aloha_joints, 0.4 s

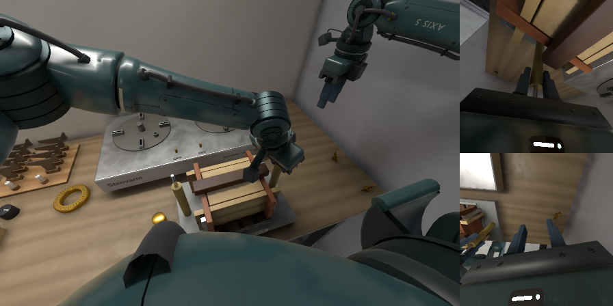R joints 123 69 -118 92 -79 93 2, 450 -430 1038, 0 0 -100, 31 -95 0, 40. L joints 106 -15 -106 89 91 -50 -143, 338 -236 955, 15 -39 -91, 94 34 0, 24. Torso joints 390. Base. Head -18 48. Camera 104 -24 1316, 64 -21 -74, -31 -95 0
[1.845, -0.265, -1.857, 1.555, 1.584, -0.865, -2.494, 0.22, 2.154, 1.208, -2.067, 1.597, -1.374, 1.618, 0.031, 0.37, 0.390, 0.000, 0.000, 0.000, -0.314, 0.836]

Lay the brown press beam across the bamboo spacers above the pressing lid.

[1.846, -0.263, -1.856, 1.557, 1.584, -0.866, -2.494, 0.29, 2.155, 1.208, -2.067, 1.597, -1.374, 1.619, 0.030, 0.37, 0.390, 0.000, 0.000, 0.000, -0.314, 0.837]
